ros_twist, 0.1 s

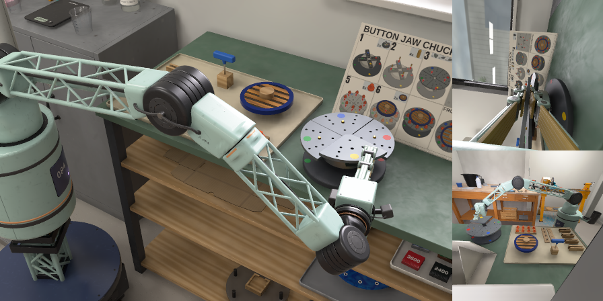R 1042 -177 112, 29 96 0, 0 0 -100, 9. Base. Camera 778 -1314 1025, -7 78 -62, 100 6 -4

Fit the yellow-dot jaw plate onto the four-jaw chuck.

twist: {linear: {x: -0.001, y: -0.005, z: -0.023}, angular: {x: 0.00, y: 0.00, z: 0.00}}
gripper: {position: 0.000}
cmd_vel: {linear: {x: 0.000, y: 0.000}, angular: {z: 0.00}}
